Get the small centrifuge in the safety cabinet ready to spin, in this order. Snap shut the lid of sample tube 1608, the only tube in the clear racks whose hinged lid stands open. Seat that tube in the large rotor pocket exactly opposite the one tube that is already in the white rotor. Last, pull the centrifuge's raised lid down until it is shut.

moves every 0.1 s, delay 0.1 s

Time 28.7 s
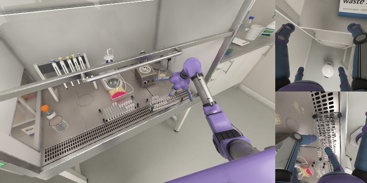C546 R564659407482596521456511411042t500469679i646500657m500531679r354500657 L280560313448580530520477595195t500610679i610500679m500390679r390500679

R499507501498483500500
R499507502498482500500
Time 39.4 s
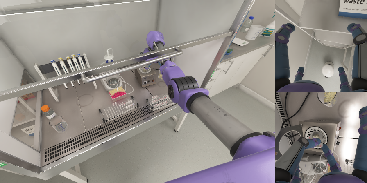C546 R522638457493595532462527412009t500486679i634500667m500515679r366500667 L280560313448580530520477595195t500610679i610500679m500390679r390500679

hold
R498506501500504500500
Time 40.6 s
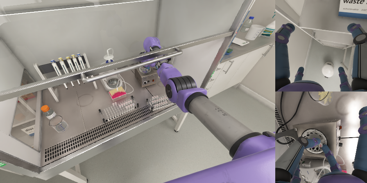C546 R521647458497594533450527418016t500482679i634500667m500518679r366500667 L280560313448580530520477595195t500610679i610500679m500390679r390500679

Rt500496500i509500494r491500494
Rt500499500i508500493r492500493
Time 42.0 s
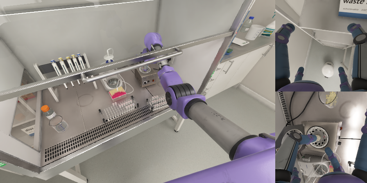C546 R521635457496591541465537414044t500468679i646500658m500532679r355500658 L280560313448580530520477595195t500610679i610500679m500390679r390500679

R499485501508485496500
R499484501508486496500
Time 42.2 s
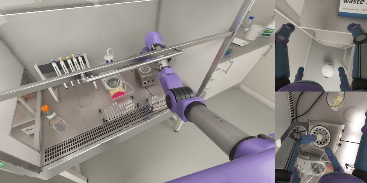C546 R521632458494589545476543413044t500468679i646500658m500532679r355500658 L280560313448580530520477595195t500610679i610500679m500390679r390500679

R499484501508486495500
R499484502507486495500
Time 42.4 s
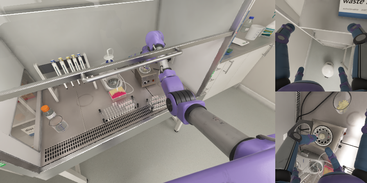C546 R521628458493586550487549414044t500468679i646500658m500532679r355500658 L280559313448580530520477595195t500610679i610500679m500390679r390500679

R500484502507486495500
R500484502508486496500
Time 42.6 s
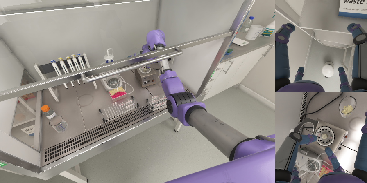C546 R520625458490584553498553415044t500468679i646500658m500532679r355500658 L280560313448580530520477595195t500610679i610500679m500390679r390500679

R500485501508486496500
R500485501507486496500
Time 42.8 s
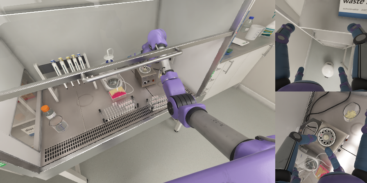C546 R520621459487581557509558419044t500468679i646500658m500532679r355500658 L280560313448580530520477595195t500610679i610500679m500390679r390500679

R500488501506489496500
R499491501505492498500
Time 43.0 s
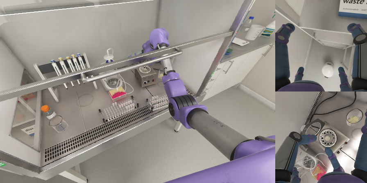C546 R520618459484579559518561423044t500468679i646500658m500532679r355500658 L280559313448580530520477595195t500610679i610500679m500390679r390500679

R499495501503496499500
hold
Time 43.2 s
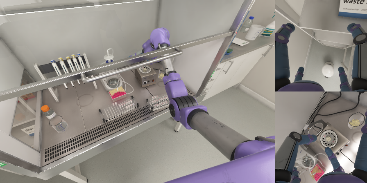C546 R520617459483577561521563425044t500468679i646500658m500532679r355500658 L280560313448580530520477595195t500610679i610500679m500390679r390500679

hold
hold
R495499513501500501500
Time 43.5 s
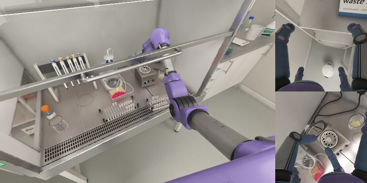C546 R520617459483577561521563425044t500468679i646500658m500532679r355500658 L280560313448580530520477595195t500610679i610500679m500390679r390500679

R490498527503500501500
R486497538505500501500
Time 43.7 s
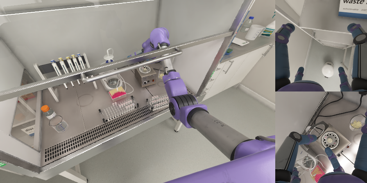C546 R518617465482576562520565426044t500468679i646500658m500532679r355500658 L280559313448580530520477595195t500610679i610500679m500390679r390500679

R484499541506500501500
R486507535505500501500
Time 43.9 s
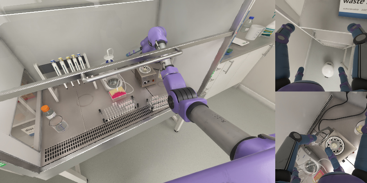C546 R515616474482574565520567429044t500468679i646500658m500532679r355500658 L280559313448580530520477595195t500610679i610500679m500390679r390500679

R490516524502500501500t500505500m500495500
R498521506499500500500
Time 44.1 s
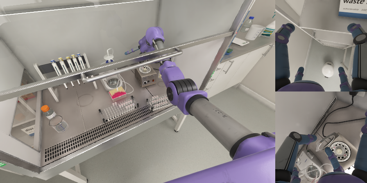C546 R512620479481573566520568430042t500469679i646500658m500531679r355500658 L280560313448580530520477595195t500610679i610500679m500390679r390500679

R504519492498500499500t500505500m500495500
R508514481497500499500t500505497i498500502m500491496r501500500
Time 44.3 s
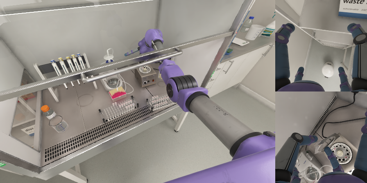C546 R513624478481574564520567429035t500473679i646500658m500527679r355500658 L280560313448580530520477595195t500610679i610500679m500390679r390500679

R510506476495500499500t500511494i493500506m500483491r504500503
R510507475491500498500t500499501i500500499m500501501r497500497
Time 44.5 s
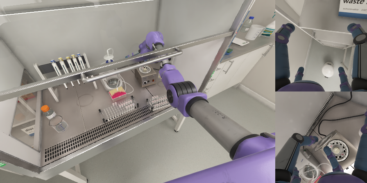C546 R515625473482576562521565427022t500478676i644500660m500520675r359500662 L280560313448580530520477595195t500610679i610500679m500390679r390500679

R510514477488500497500t500496503i502500498r495500496
R510521478490500497500r495500496
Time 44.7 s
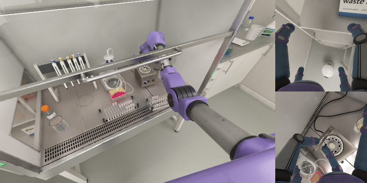C546 R517628467484581556522558422027t500475678i644500659m500522677r358500661 L280559313448580530520477595195t500610679i610500679m500390679r390500679

R510525477493500498500r496500496
R509527478
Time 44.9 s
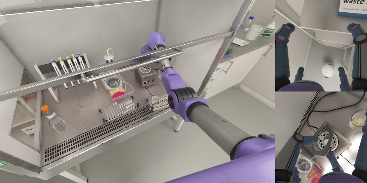C546 R519633462485584552523554419032t500474679i646500658m500526679r356500659 L280560313448580530520477595195t500610679i610500679m500390679r390500679

R507525481t500494500m500506500r498500498
R507523482t500493500m500507500r495500496
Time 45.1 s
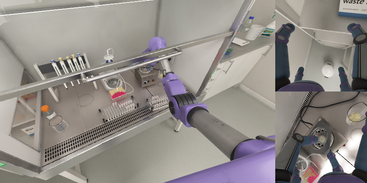C546 R521639458485585551523553418035t500472679i646500658m500527679r358500661 L280560313448580530520477595195t500610679i610500679m500390679r390500679

R507519483
R507514483498500499500r498500498
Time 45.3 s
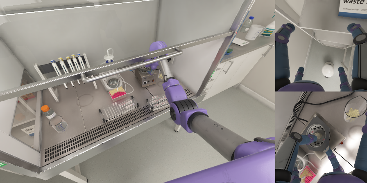C546 R522643454485585551523553418045t500468679i646500658m500532679r354500658 L280560313448580530520477595195t500610679i610500679m500390679r390500679

R507510482
R506510481498500499500
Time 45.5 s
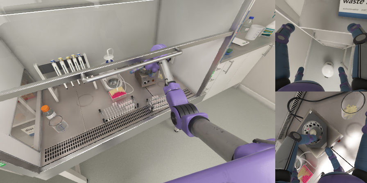C546 R524645451486585550524552418046t500467679i646500658m500533679r354500657 L280560313448580530520477595195t500610679i610500679m500390679r390500679

R505514482497500500500
R501515488
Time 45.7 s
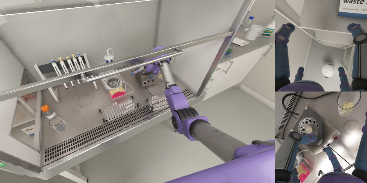C546 R525648447486586549523550417046t500467679i646500658m500533679r354500657 L280559313448580530520477595195t500610679i610500679m500390679r390500679

R499514494
R499513498
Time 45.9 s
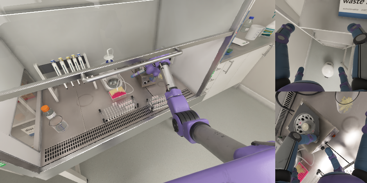C546 R525651445486587548523550417047t500467679i646500658m500533679r354500657 L280560313448580530520477595195t500610679i610500679m500390679r390500679

R500512499
hold
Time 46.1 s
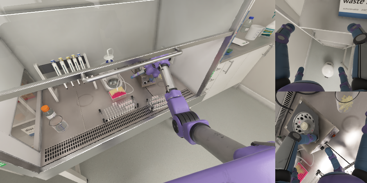C546 R525651445486586549523551417047t500466678i646500658m500533679r354500657 L280559313448580530520477595195t500610679i610500679m500390679r390500679

hold
hold
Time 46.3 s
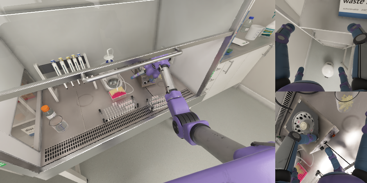C546 R525652445486586549523551417047t500466678i646500658m500533679r354500657 L280559313448580530520477595195t500610679i610500679m500390679r390500679

R501498497t500496501m500504500
R503488493t500493501m500506500
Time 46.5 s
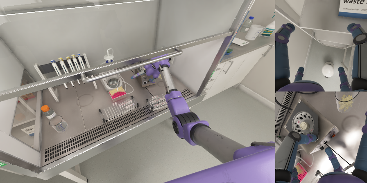C546 R525652444486586549523551417049t500465679i646500658m500534679r354500657 L280560313448580530520477595195t500610679i610500679m500390679r390500679

R506478486500500500500t500482500m500516500
R508473480501500500500t500487500
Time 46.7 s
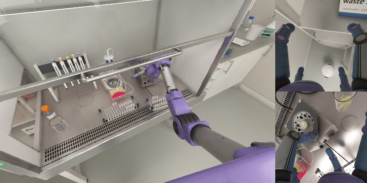C546 R526647442486586549523551417063t500457679i646500658m500540679r354500657 L280560313448580530520477595195t500610679i610500679m500390679r390500679

R510476474502500501500
R511478472503500501500
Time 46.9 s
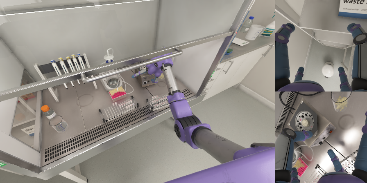C546 R528642436485585550523553418079t500450679i646500658m500548679r354500657 L280560313448580530520477595195t500610679i610500679m500390679r390500679

R511484475503500501500t500501500
R507488482502499501500
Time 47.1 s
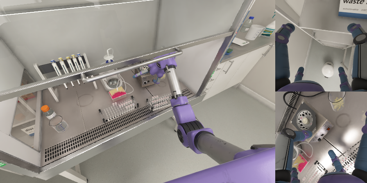C546 R531638431485583553522555420080t500450679i646500658m500549679r354500657 L280559313448580530520477595195t500610679i610500679m500390679r390500679

R504494491
hold
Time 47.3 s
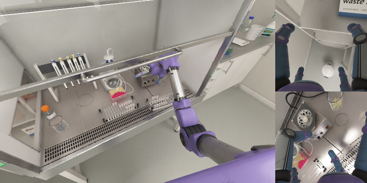C546 R532637429484583554523556420079t500451679i646500658m500550679r354500657 L280560313448580530520477595195t500610679i610500679m500390679r390500679

R500500500
hold
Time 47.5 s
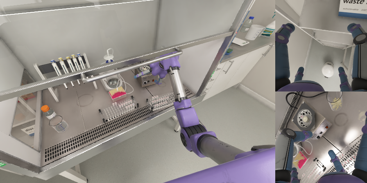C546 R532637429484583553523556420079t500451679i646500658m500550679r354500657 L280560313448580530520477595195t500610679i610500679m500390679r390500679

hold
hold
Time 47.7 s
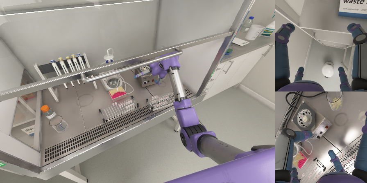C546 R532636429484583553523555420079t500451679i646500658m500550679r354500657 L280559313448580530520477595195t500610679i610500679m500390679r390500679

R500500500
hold
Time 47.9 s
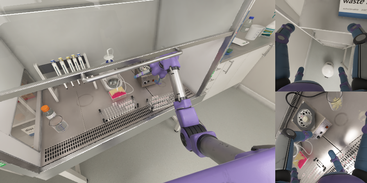C546 R532637429484583553523555420079t500451679i646500658m500550679r354500657 L280560313448580530520477595195t500610679i610500679m500390679r390500679

hold
hold
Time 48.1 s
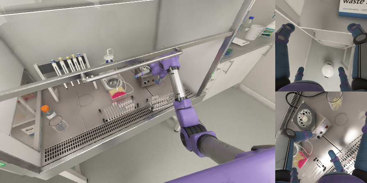C546 R532636429484583553523555420079t500451679i646500658m500550679r354500657 L280560313448580530520477595195t500610679i610500679m500390679r390500679

hold
hold
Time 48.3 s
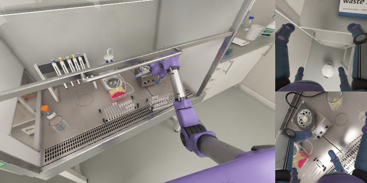C546 R532636429484583553523555420079t500451679i646500658m500550679r354500657 L280560313448580530520477595195t500610679i610500679m500390679r390500679

done
